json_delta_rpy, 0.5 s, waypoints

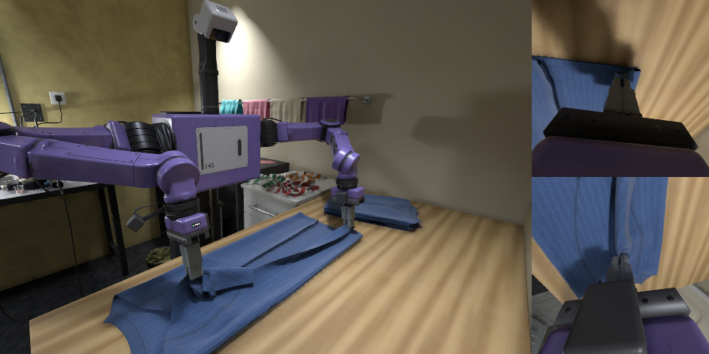R 394 -256 907, 21 1 -98, 98 2 21, 4. L 468 265 873, 14 0 -99, 99 1 14, 5. Base. Camera 814 -449 1230, -70 66 -26, 69 73 1

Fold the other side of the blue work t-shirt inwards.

{"right": {"position": {"x": -25.7, "y": -0.7, "z": -50.2}, "rotation": {"roll": 0.0, "pitch": -1.8, "yaw": 0.0}, "grip": 0.00}, "left": {"position": {"x": -9.1, "y": 0.1, "z": -20.6}, "rotation": {"roll": 0.0, "pitch": -1.5, "yaw": -0.1}, "grip": 0.00}}
